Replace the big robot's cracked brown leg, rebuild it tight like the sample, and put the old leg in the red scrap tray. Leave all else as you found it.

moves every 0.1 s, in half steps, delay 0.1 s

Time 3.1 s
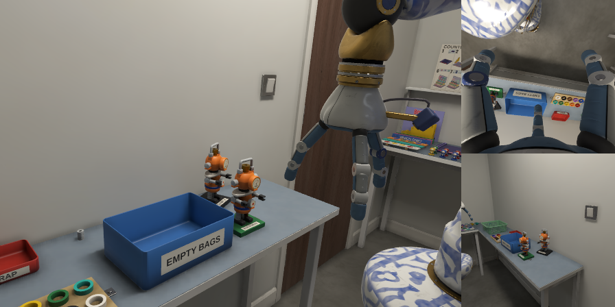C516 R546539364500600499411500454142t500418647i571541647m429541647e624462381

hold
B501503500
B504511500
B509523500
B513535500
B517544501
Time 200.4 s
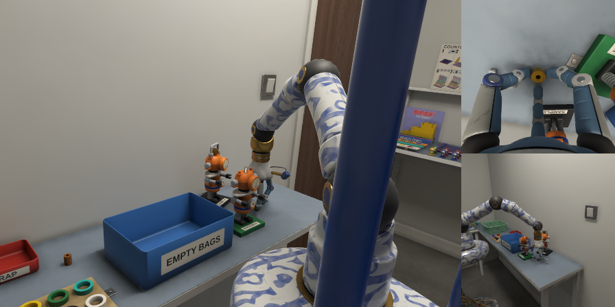C516 R529613510500600500416500446032t500476647i521512646m480512647e552506446

Rt500503500i497498499m503498499
Rt500505498i493496497m507496497
Rt500506497i492495496m508495496
Rt500503499i497498499m503498499
Rt500503499i496498499m504498499
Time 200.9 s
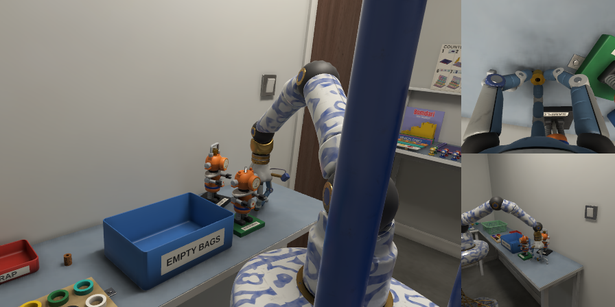C516 R529614510500600500416500446021t500481645i516509645m485509644e552507446

Rt500504499i495497498m505497498
Rt500505498i493496497m506496497
Rt500506498m507496497
Ri493496497
R502498499t500506498m507495497
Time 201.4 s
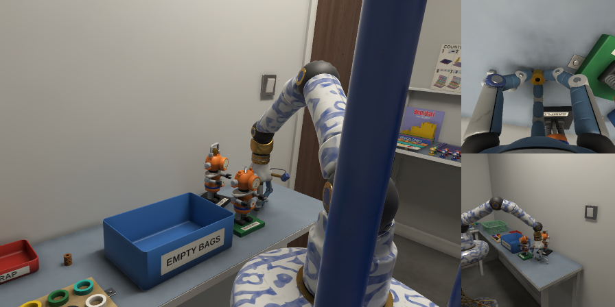C516 R529614510500600500416500446020t500481645i516509645m485509645e552507446

R502488499i492496497
R500476500t500507497i492495496
R499462498500496500500
R498448494500490500500
R496428488500482500500
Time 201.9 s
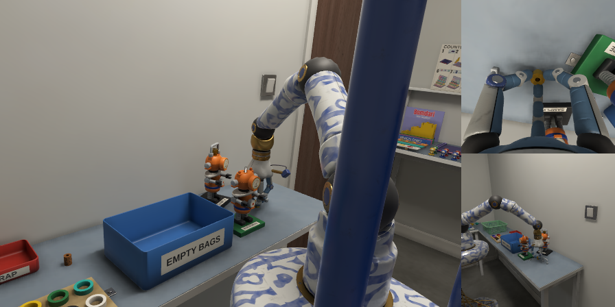C516 R529610510500600500417500445020t500481646i516509645m485509645e552504445

R492410481500476500500t500508497i491495496m509494495
R491402476499474498500t500509496i490494495m510494494
R489400473497474500500
R482402468498472501500m510494495
R477406462498472501500m509494495
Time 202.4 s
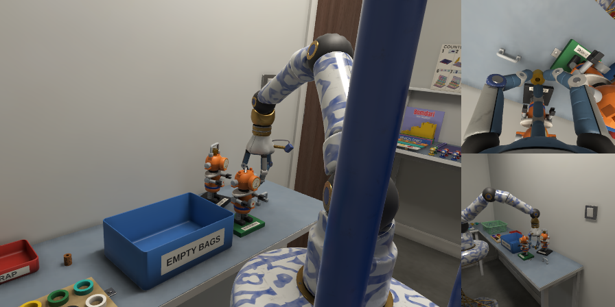C516 R528587505500600500429500429020t500481646i516509645m486509645e554491435

R471412451499472498500
R468420444499472498500
R464434434498472501500
R466452430498474501500
R471478439497476500500
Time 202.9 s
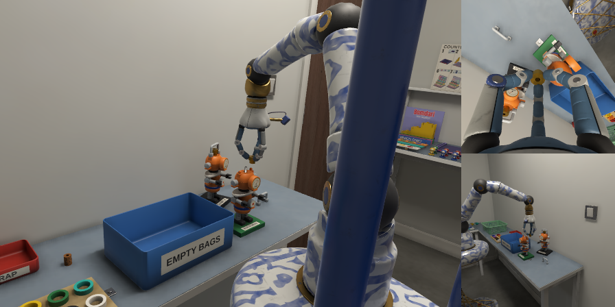C516 R520566492500600501450501414020t500481646i516509645m486509645e554478421

R479500455497480500500
R490512475498488501500
R496514488
R499508496
hold
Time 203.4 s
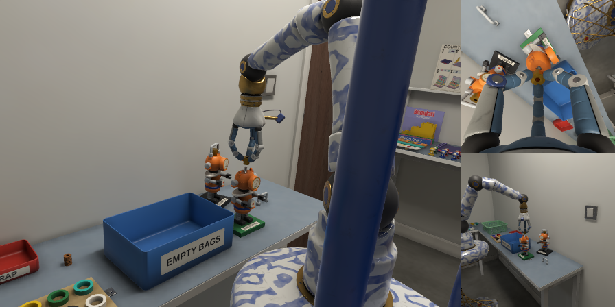C516 R516565481500600500463500407020t500481646i516509645m486509645e554474415

R500500500
Rm508493495
hold
R502502499
R500506497
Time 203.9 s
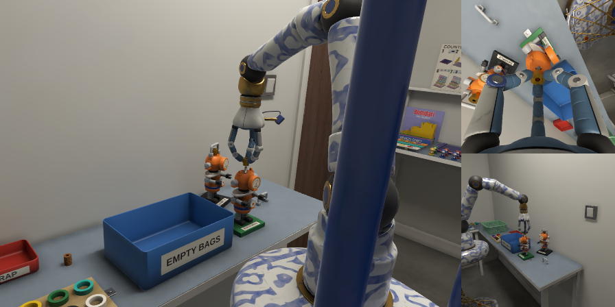C516 R516565481500600500463500407020t500481646i516509645m486508645e554474415

R500508497
R499508498
hold
R500502500
hold
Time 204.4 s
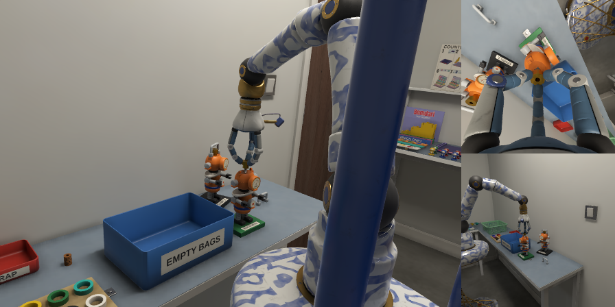C516 R516567481500600500462500407020t500481646i516509645m486508645e554474415

hold
R500502500
R500506500
R500510500
R500510500
R500506500
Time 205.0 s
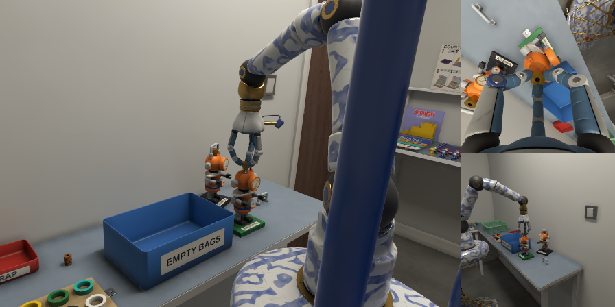C516 R516568481499600500462500407020t500481646i516509645m486508645e554475416

hold
hold
R500500500500544500500t500509496i490493494m510493495
R500500500500588500500
R500500500500610500500i489493494
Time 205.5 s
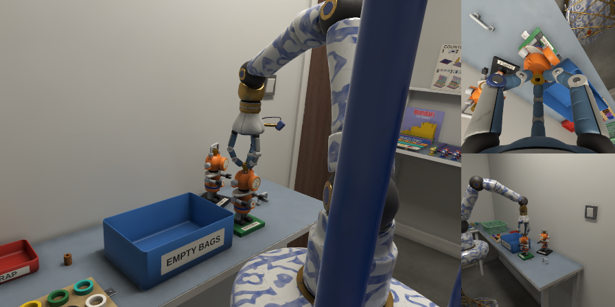C516 R516569481500600500444500417019t500481645i516508645m486509645e553475416

R500500500500610500500t500510496m509492495
R502500499500612500500
R502500499500612500500
R502500499500610500500
R502500499500610500500
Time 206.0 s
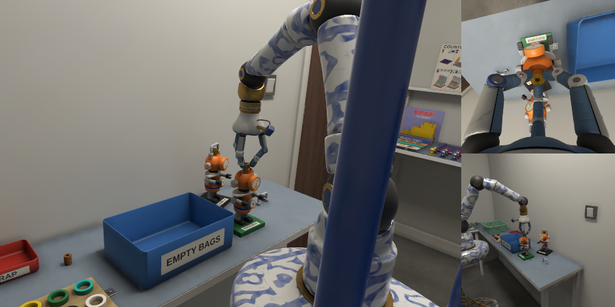C516 R515569481499600500400499502019t500481646i516508645m486508645e548474414

R502500499500610500500
R500500497500612500500
R500500497500612500500
R500500497500610500500
R500500497500610500500m510491494
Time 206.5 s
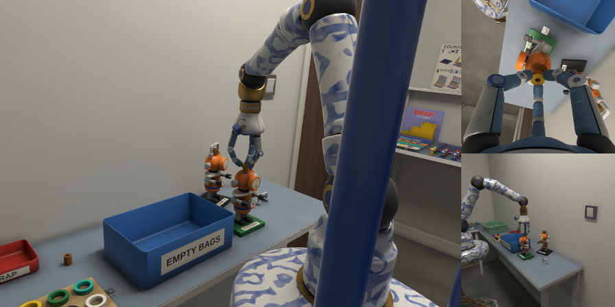C516 R516569481500600500448500585019t500482646i515509645m486509645e544473412

R500500497501610502500
R500500497501610502500
R499500498500612500500
R499500498498612501500
R499500498500610500500
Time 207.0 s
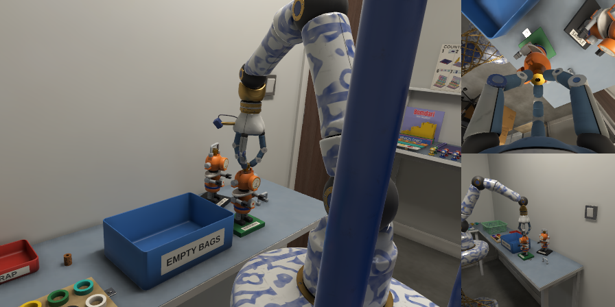C516 R516569481500600500544500590019t500482645i515509645m486509645e540473410

R499500498500610500500
R499498498500610500500
R499498498501610502500
R499500498500610500500
R499498498500612500500
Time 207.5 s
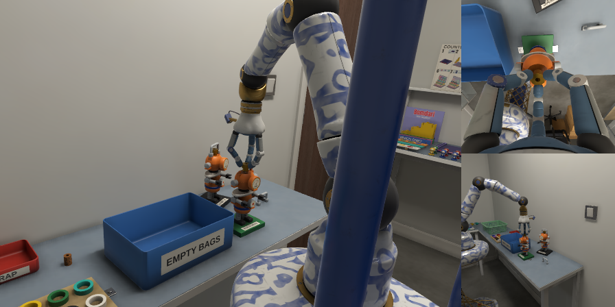C516 R516569481499600500599501512019t500482646i516509645m486509645e535474409

R497498500500612500500
R497498500502610499500
R498498501502602499500
R500498500500566500500
R500498500500526500500
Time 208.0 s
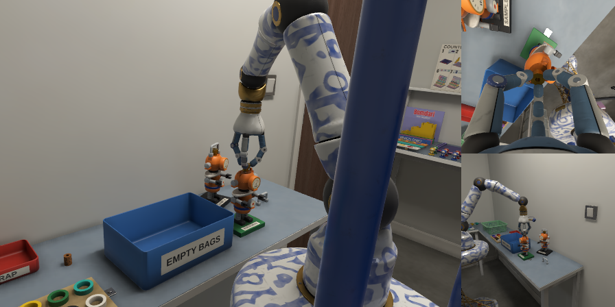C516 R516569481499600500568500426019t500482646i516509645m486509645e530475407

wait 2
R500498500500500500500t500507497i492495496m507493496
Rt500502499i497498499m503497499
Rt500499500i501500500m499500500
R500500500500492500500t500499500i501501500m499501500
R500500500500456500500t500498500i501501500m498501500
R500500500500414500500t500498500i502501500m498501500
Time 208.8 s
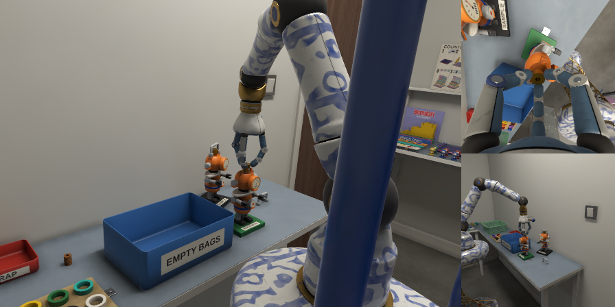C516 R516569481499600500564500423022t500480646i517509646m485510646e530475407

R500500500500394500500t500497500i503501500m497501500
R500500500500390500500m497501500
R501500502500390500500t500498500i502501500m496502500
R501500502500388500500t500498501i501501501m496502501
R500500500500388500500i501501501
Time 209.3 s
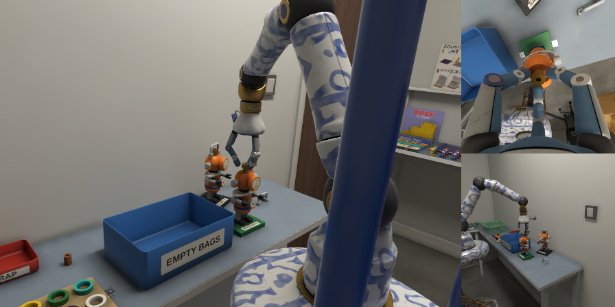C516 R516569481499600500600501503030t500477646i520511646m481511646e534474408

R500500500500390500500
R500500500500390500500t500499500i501501500
R500500500500390500500
R502500499500390500500
R502500499499390498500
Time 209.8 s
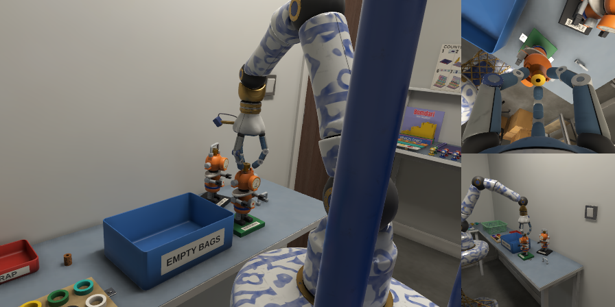C516 R516569481499600500551500586034t500475647i522512647m479513646e539473410

R500500500499388498500
R498500501500388500500
R500500500498390501500
R502500499500390500500
R500500500500390500500e523500510
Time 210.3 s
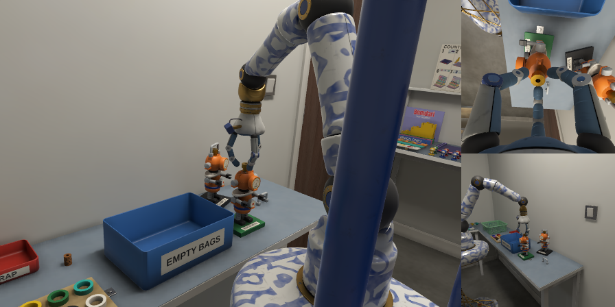C516 R516569481499600500455500589035t500474647i522513646m479513646e543473411

R500500500500390500500
R500500500500390500500
R499500498500388500500
R499500498499388498500
R500500500499390498500t500503500i498499500m502499500
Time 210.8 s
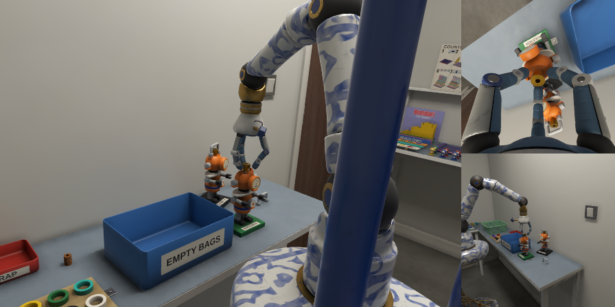C516 R516569481499600500401499510035t500474647i522513646m479513646e548473413

R500500500500390500500t500506500i496498500m504498500
R500500500500390500500
R500500500500390500500t500506500i496498500m504497500
R501500502500390500500t500506500i496498500m504497500
R500500500500388500500t500501499i496497500m504497500
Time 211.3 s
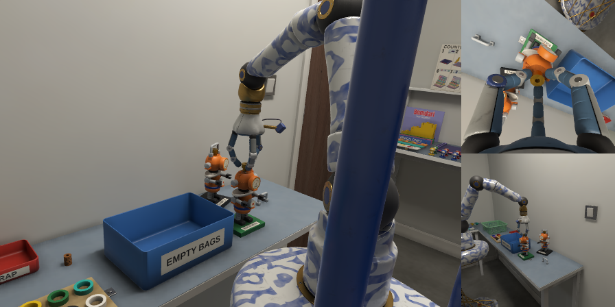C516 R516570481500600500437500422026t500480647i519511647m482511646e553474416

R499500498500396500500t500500499i496497500m501500500
R499500498500434500500t500503499i499499500m502500499
R500500500500482500500t500509498i494496497m507497497
R500500500500542500500t500513495i490492494m512493494
R500500500500588500500t500511495m511493495
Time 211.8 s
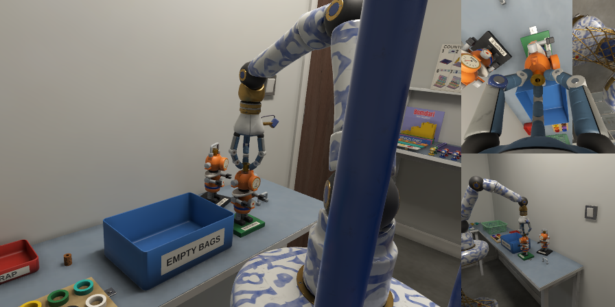C516 R516570481500600500501500400021t500481647i516510647m484509646e556475417

R502500499500612500500t500511495i490492494m510492495
R502500499500616500500t500512495i488492493m510491494
R502500499500616500500t500513494i487491492m512490493
R502500499500616500500t500514494i486491492m513490492
R502500499500616500500
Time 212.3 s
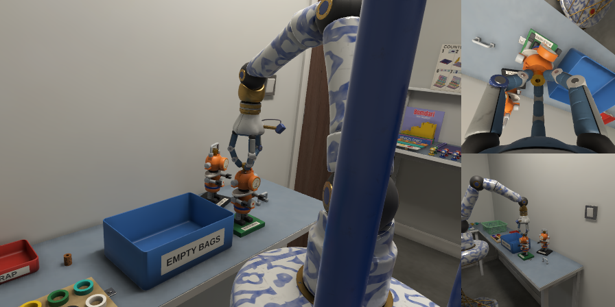C516 R516570481499600500427500431019t500482647i515509646m486509646e551474415

R502498499500616500500i487490492
R502498499500616500500
R502500499500614500500
R500500497500616500500m512489492
R500498497500616500500
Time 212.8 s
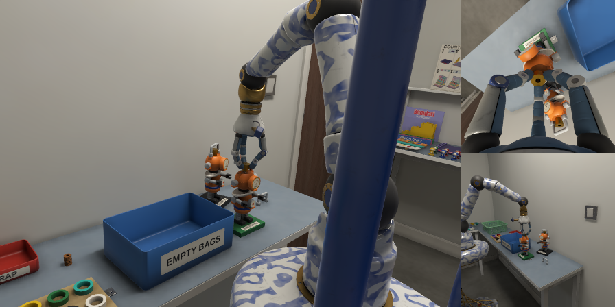C516 R516570481499600500408499538019t500483647i515510646m486509646e546473413

R500498497500616500500
R500498497500616500500
R500498497500614500500
R499498498501614502500
R499498498501616502500i487489492m512488492
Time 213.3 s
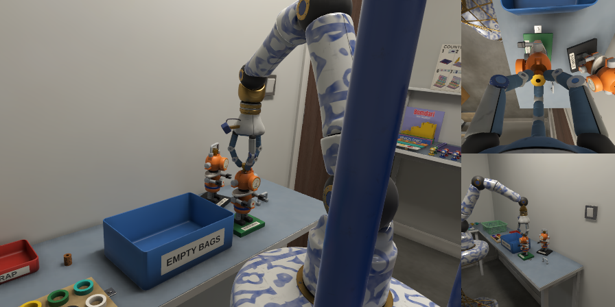C516 R516570481500600500487500599019t500483647i515510646m486510646e541473411

R499498498500616500500
R499498498500616500500
R499498498500616500500
R500498500500616500500
R500498500500614500500
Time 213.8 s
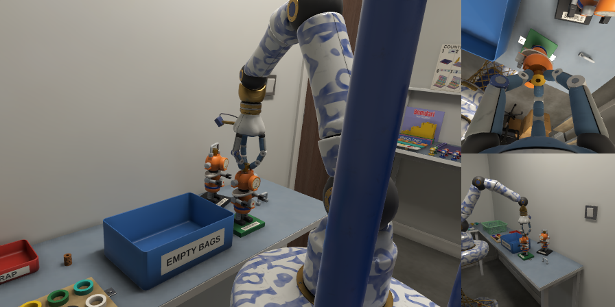C516 R516570481499600500579501561019t500483647i515510646m486509646e537474410

R499498498502614499500m511487493
R500498500502616499500
R500498500500616500500
R500498500500616500500e488502494
R500498500502616499500
